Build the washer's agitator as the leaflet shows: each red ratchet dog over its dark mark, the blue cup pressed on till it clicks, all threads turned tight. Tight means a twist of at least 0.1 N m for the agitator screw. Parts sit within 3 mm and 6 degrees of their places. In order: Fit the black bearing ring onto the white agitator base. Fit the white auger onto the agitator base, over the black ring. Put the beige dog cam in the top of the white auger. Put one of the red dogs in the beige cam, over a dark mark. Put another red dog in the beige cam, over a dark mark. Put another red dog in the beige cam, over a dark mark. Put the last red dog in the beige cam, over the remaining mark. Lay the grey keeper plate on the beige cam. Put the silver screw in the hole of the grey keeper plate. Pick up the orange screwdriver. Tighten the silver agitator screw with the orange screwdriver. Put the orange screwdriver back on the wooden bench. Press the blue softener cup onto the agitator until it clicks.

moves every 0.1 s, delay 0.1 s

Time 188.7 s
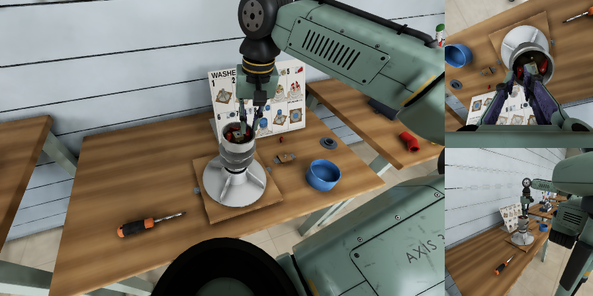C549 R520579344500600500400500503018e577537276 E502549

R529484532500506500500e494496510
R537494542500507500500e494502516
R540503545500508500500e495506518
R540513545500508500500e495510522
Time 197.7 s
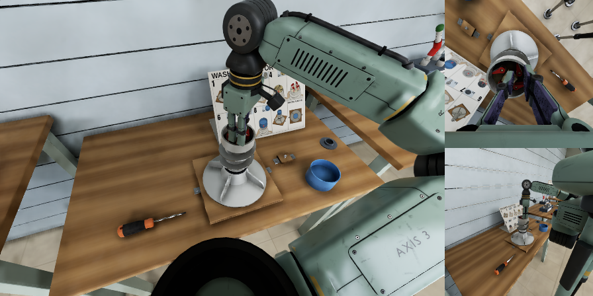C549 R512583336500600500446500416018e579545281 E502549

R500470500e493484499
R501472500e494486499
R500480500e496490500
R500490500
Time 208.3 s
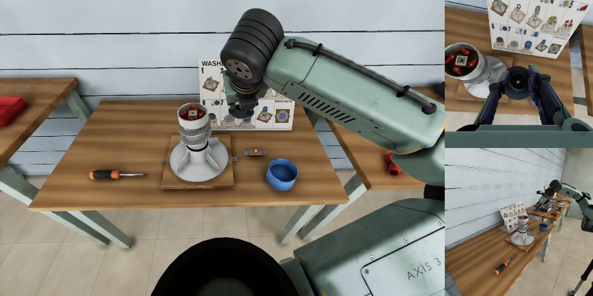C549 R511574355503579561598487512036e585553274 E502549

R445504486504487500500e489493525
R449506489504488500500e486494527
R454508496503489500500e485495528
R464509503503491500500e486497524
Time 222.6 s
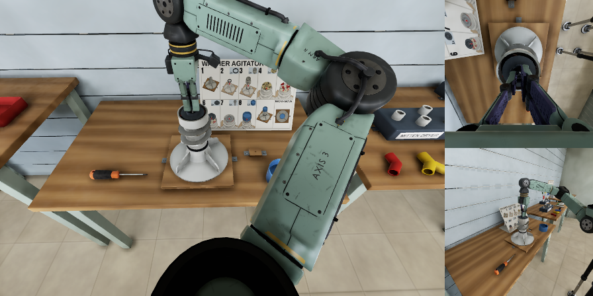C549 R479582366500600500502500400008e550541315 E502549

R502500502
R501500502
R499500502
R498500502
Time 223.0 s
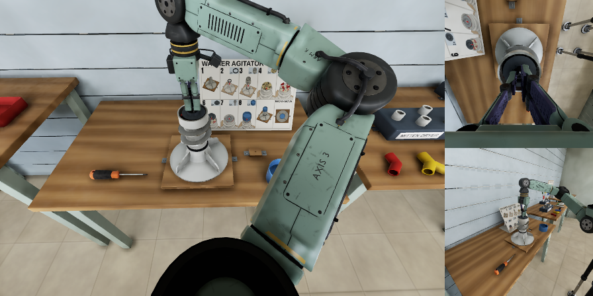C549 R479582367500600500502500400008e550542315 E502549

R498500500
R499500498
R500502498
R500503499
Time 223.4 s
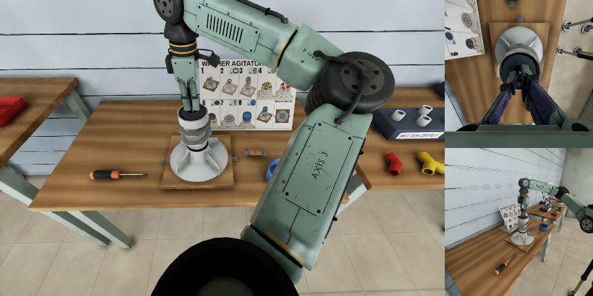C549 R479582367500600500502500400008e550542315 E502549

R500503500
hold
hold
hold
R500500500500500500508
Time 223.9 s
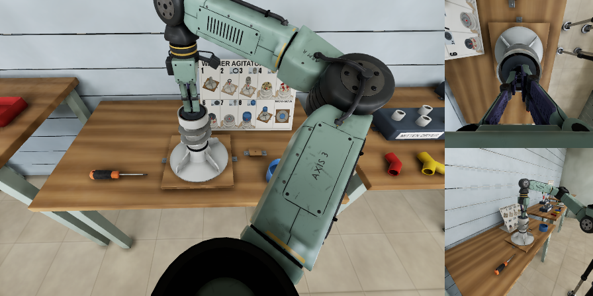C549 R479583367500600500502500400008e550542315 E502549

hold
hold
hold
R500498500e499495498
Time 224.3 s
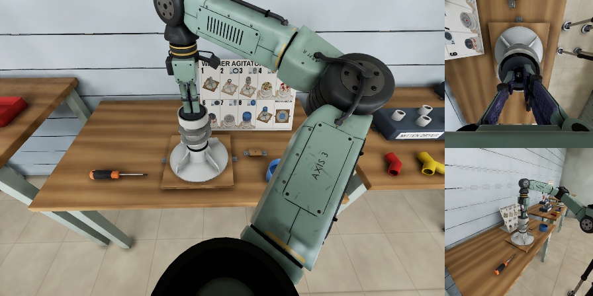C549 R479583367500600500502500400016e550542315 E502549

R500493500
R495485499
R486477497500500499500
R471478494500500498534
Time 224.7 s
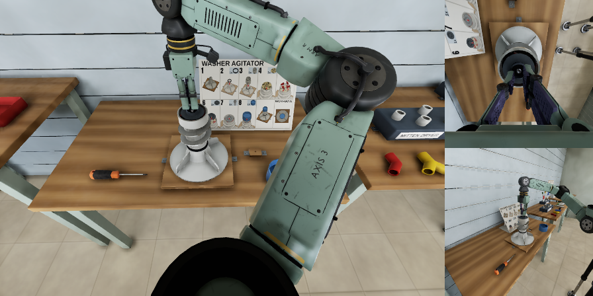C549 R476577366500600500502500400016e547538315 E502549

R455484490500499497500e462483513
R444493488500499496500e454484515
R439497487500499495500e448489516
R439503487500499496500e446494515
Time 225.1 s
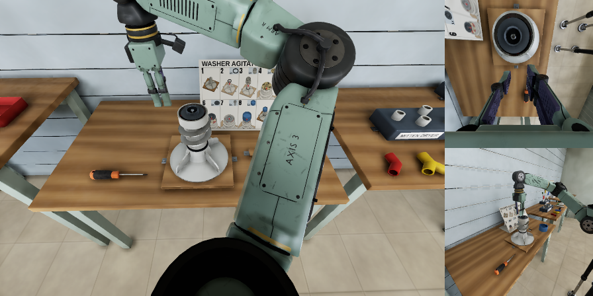C549 R457573362505600499503499400035e534534320 E502549

R439509486500499496500e445499513
R438516486500499496500e443503512
R440521487500499496500e443508510
R440526487500499496500e442512507
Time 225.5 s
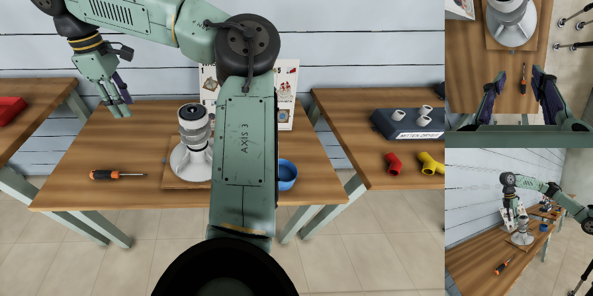C549 R428579356513599499505498400050e504534327 E502549

R442530488500499496500e441516504
R445533488500499496500e443519501
R446537488500499496500e443522497
R451540490500499497500e447525495
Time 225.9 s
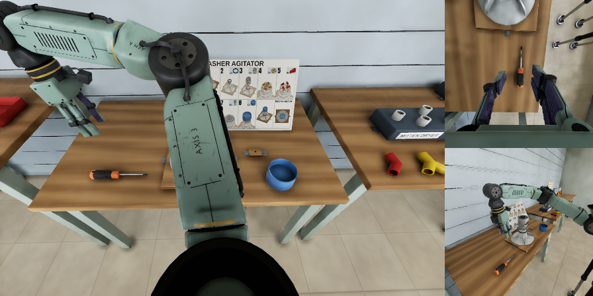C549 R404592350520598498506497400050e478541327 E502549

R457544492500499497500e452528493
R466547493500499497500e461528493
R476548495500499498500e472527496
R487545497500499499500e485524500
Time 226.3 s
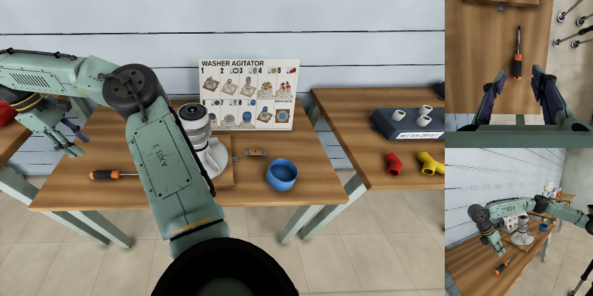C549 R389611347525597498507496400050e460553324 E502549

R495540498e494520503
R499530499500500500500e499514503
R501519500
R502510500
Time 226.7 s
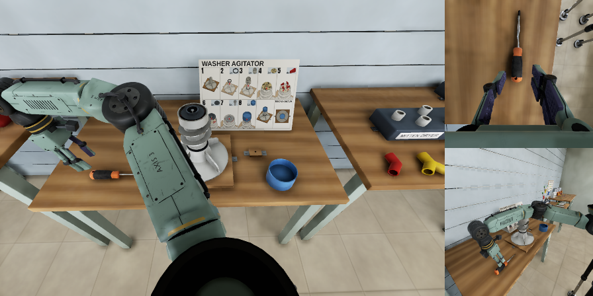C549 R387625346526596498507496400050e458560325 E502549

hold
hold
hold
hold
R500505501
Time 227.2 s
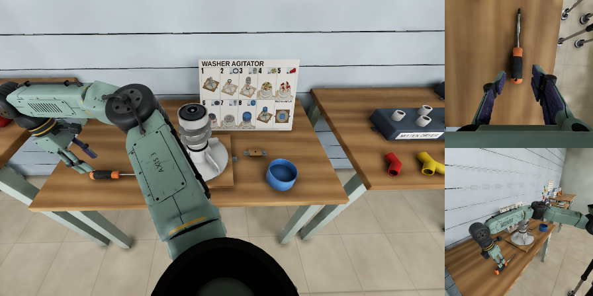C549 R388626347526597498507496400050e459560325 E502549

R502511501501501500500
R504520501501502500500
R505527501500503500500
R505530501
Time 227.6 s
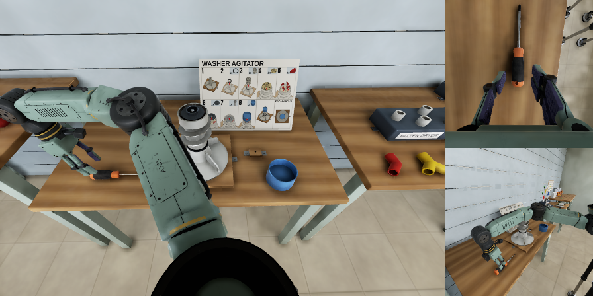C549 R389633347526597498504496400050e460564327 E502549

R505528501500501500500e503511503
R505523500500501500500e502507502
R503518500
R502511500
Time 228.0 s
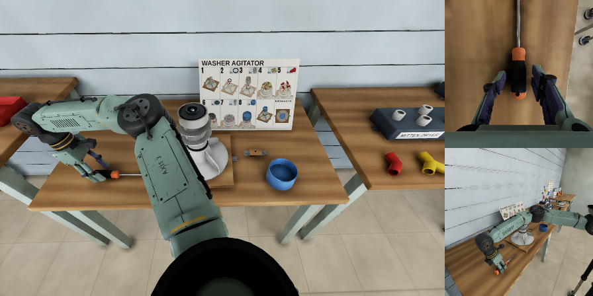C549 R391643347526597497503496400050e461568328 E502549

R501507500
hold
hold
R500500500500500500470
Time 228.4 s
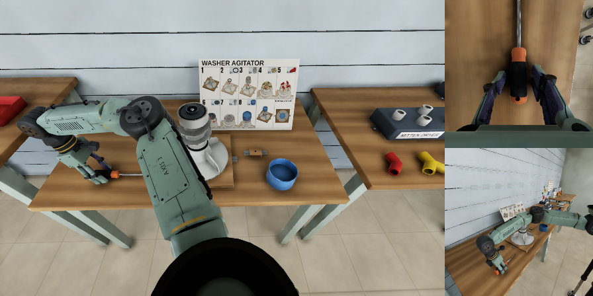C549 R391645347526597497503496400050e461569328 E502549

hold
hold
hold
hold
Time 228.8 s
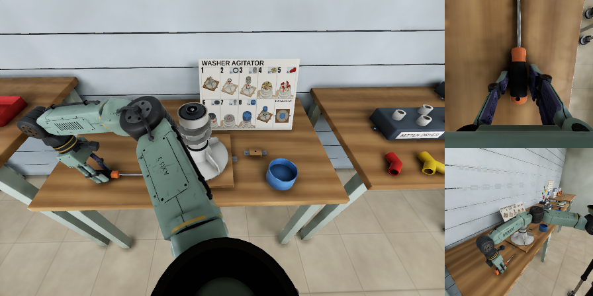C549 R391645347526597497503496400033e462569328 E502549

hold
hold
hold
hold
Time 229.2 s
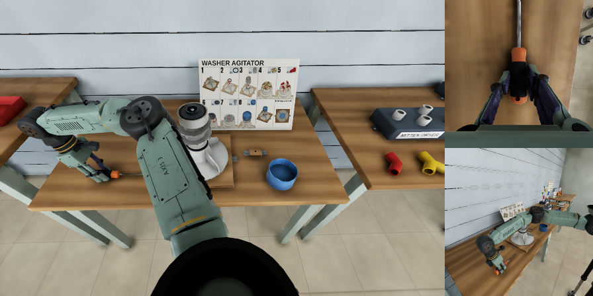C549 R391645347526597497503496400032e462569328 E502549

hold
R500495500
R500488500
R500477500
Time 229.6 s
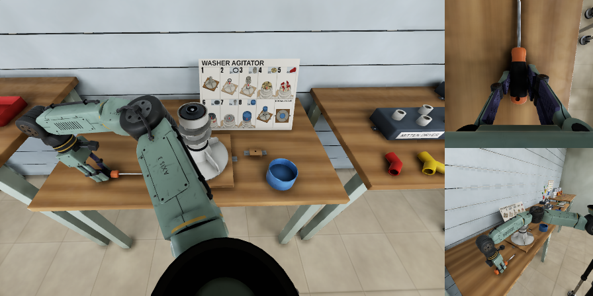C549 R391642347526597497503496400032e462568328 E502549

R503467500500500501500
R515459503500500504500e527474508
R529457506500500508500e549470514
R541459504499500512500e568470515
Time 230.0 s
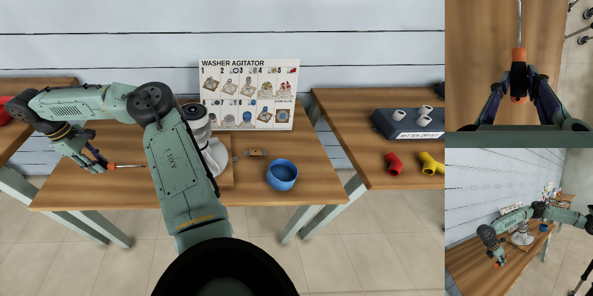C549 R395629348522598498503497400032e467562330 E502549

R549461500498500514500e581474511
R553465489498500514500e586480504
R553470478498500514500e587485496
R554473469498500515500e589490488
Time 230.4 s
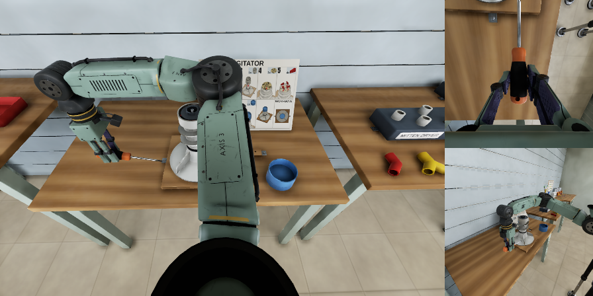C549 R418612344498600497504497400032e509549333 E502549

R554476464498500515500e587497480
R552479463498500514500e583506474
R554480463498500515500e583515466
R557482472498500516500e586527456
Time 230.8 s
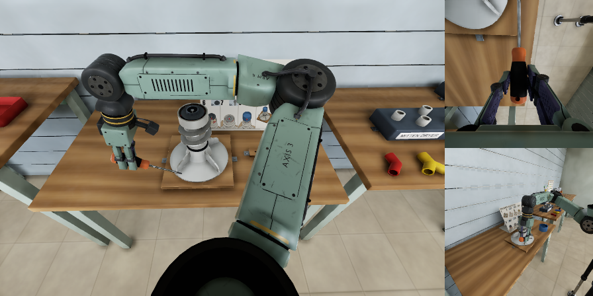C549 R441603329476597496505498400032e545550322 E502549

R562485482498500517500e585540445
R565487496498499518500e575555439
R563490508498499518500e558560438
R559494519499500517500e541560443
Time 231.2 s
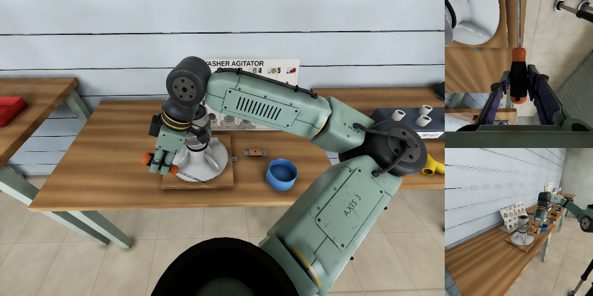C549 R467597326452587495506497400032e577571296 E502549

R557496527499500516500e526552452
R554498533499500514500
R552499537499500514500
R549501539500500513500e500531487
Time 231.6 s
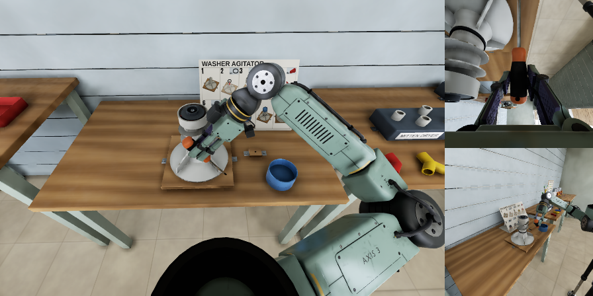C549 R491596338433574494506498400032e584591281 E502549

R546502540500500513500e498522494
R544503539499500512500
R544504539499500512500
R541505537500500511500
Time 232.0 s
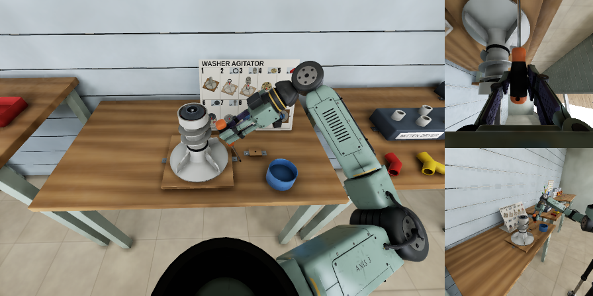C549 R508596352422562493507498400032e583598280 E502549

R540506537500501511500e492506514
R537508535500501510500e492502516
R534510531500500510500e491500518
R530514528500500509500
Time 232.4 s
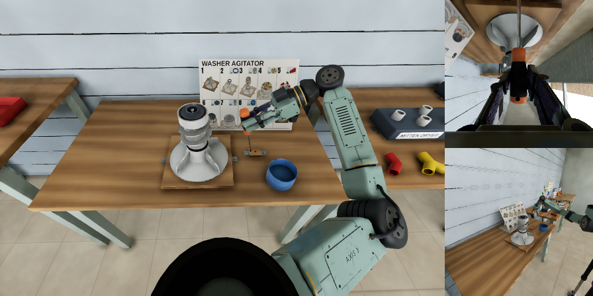C549 R526599368412548494507499400032e579601287 E502549

R524516523500501507500
R514515514
R506512507500500501500
R501506502
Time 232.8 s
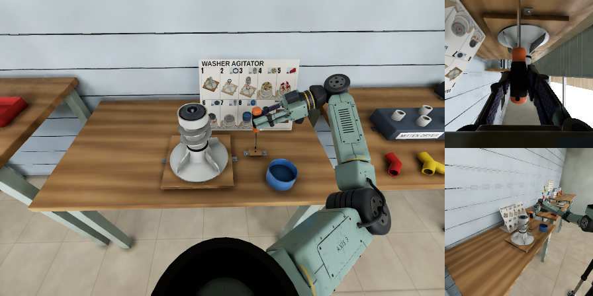C549 R533605375409542494507500400032e576602292 E502549

hold
hold
R501502500
R501504500
R501506500
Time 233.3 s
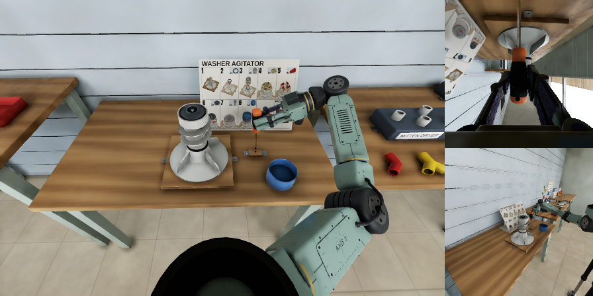C549 R534606375409542494507500400032e575602292 E502549

R501507500
R501507500
R501506500
R501504500
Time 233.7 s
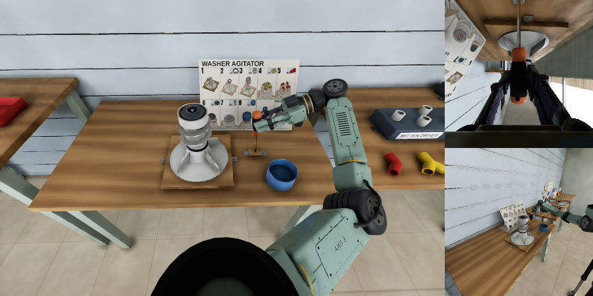C549 R534609375409542494507500400032e575604292 E502549

R500502500
R500501500500500500500
hold
hold
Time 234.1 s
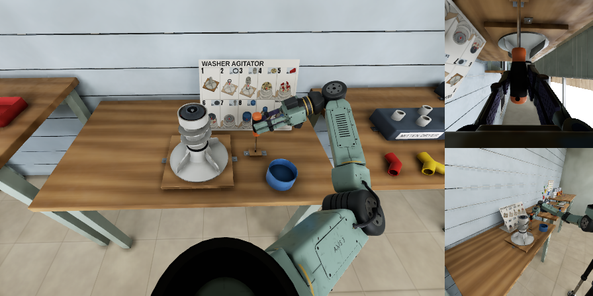C549 R534610375409541494507500400032e575604292 E502549

hold
R500500500
R500501500
R500503499
R501504499
R501503500
R500502500500500500518
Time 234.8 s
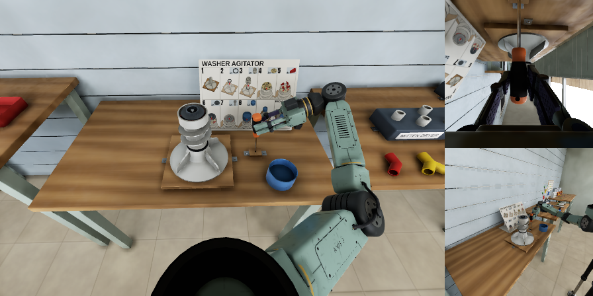C549 R534611375409541494507500400032e575605291 E502549

R500501500
hold
hold
hold
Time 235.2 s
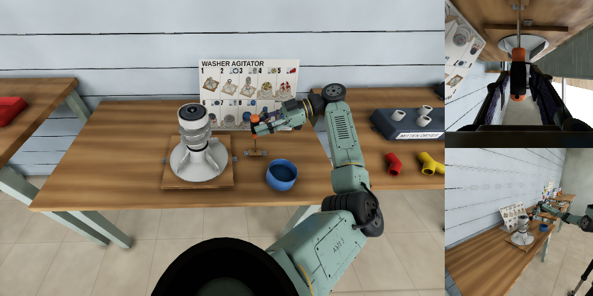C549 R534611375409541494507500400048e575605292 E502549

hold
hold
hold
R499501500500500496500e504493498
R499502500501500490500
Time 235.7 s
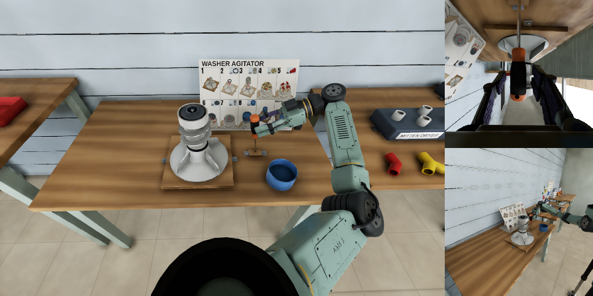C549 R534611375410543494507500400050e575604291 E502549

R498503500501500481500
R497505500502500474500
R497506500502500470500e508470499
R497506500502500469500e507466500
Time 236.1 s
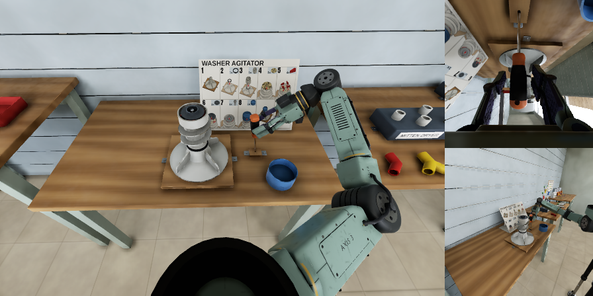C549 R533613375430571495507500400050e578594291 E502549

R497506500503500468500
R498507500503500468500
R498507500502500469500
R497507500502500469500e494467513
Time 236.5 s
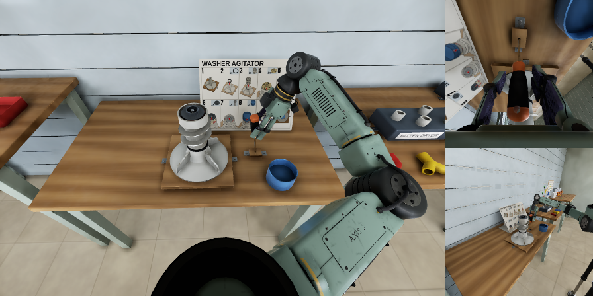C549 R532616375464593498507500400050e579584292 E502549

R497508500502500469500e491466515
R498507500502500471500e489470515
R499506500501500479500
R499503500501500486460
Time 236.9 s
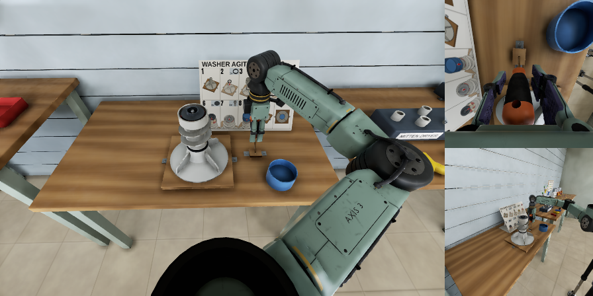C549 R531620375510600500507500400050e575569300 E502549

R500501500501500493460
R500500500500500498460
R500500500500500500460
R500500500500500500463
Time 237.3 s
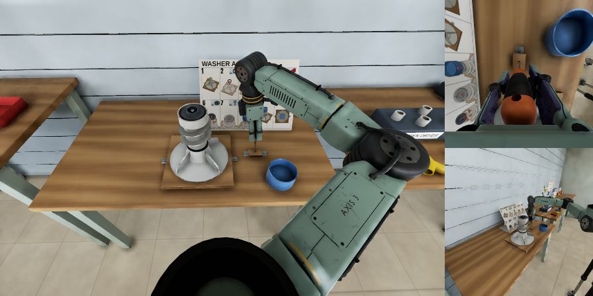C549 R531620375516599501506500400030e573568301 E502549

hold
hold
hold
hold
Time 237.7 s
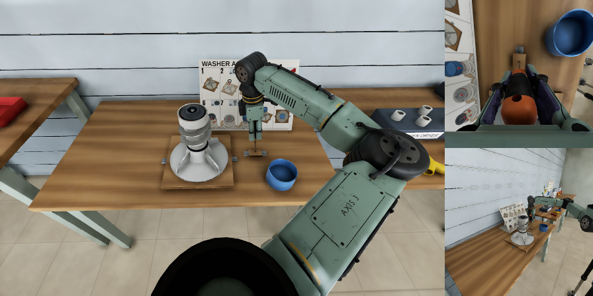C549 R531620375516599501506500400029e573568301 E502549

hold
hold
hold
R499496500
R498489500e499493500
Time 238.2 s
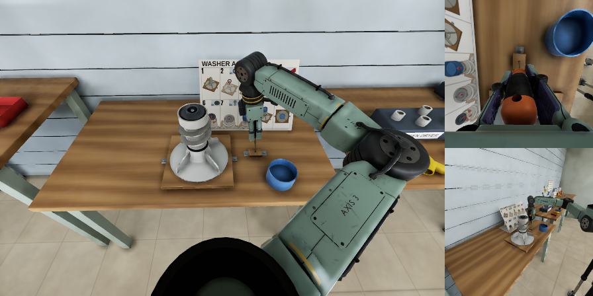C549 R531620375516599501506500400029e573568301 E502549

R497478500500499501500e497477499
R496468500499497501500e495468498
R493457499498487501500e493471500
R490450498496476502500e491469500
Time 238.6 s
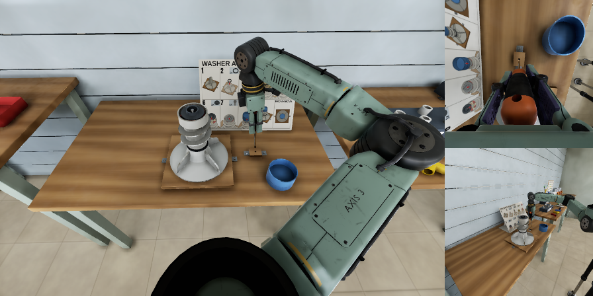C549 R530609375515599501511499401028e572559301 E502549

R487445498495466502500e488464500
R483443497495461502500e486470503
R478443496495457503500e484479508
R474444496494455503500e482482510
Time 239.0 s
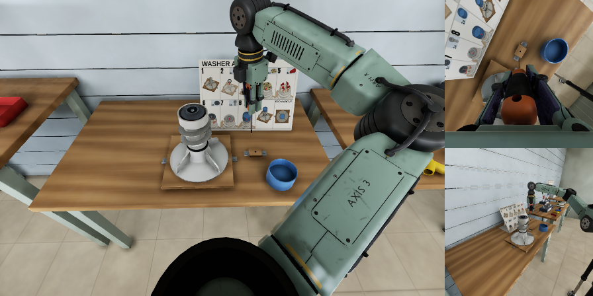C549 R523586374512599501558494419028e568547301 E502549

R469445495495454503500e478483513
R464446494496453503500e475484515
R459451493496452504500e472480513
R455458492497451504500e471475510
